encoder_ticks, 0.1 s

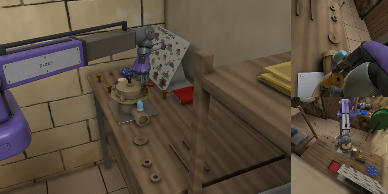R joints -13 87 236 -16 -115 149, 688 84 149, 7 5 -100, -75 -65 -8, 20, tips 15 29 122, 24 63 123, 7 64 123, -8 28 64, -17 31 57. Torso joints 702. Base. Camera 89 -831 694, 48 73 -49, 83 -56 -4
1904,3033,236,1863,744,3741,20,15,29,122,24,63,123,7,64,123,-8,28,64,-17,31,57,702,0,0,2048

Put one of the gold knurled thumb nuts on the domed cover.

1905,3034,237,1868,746,3741,14,14,29,122,24,62,123,7,65,123,-8,28,63,-16,31,58,702,0,0,2048
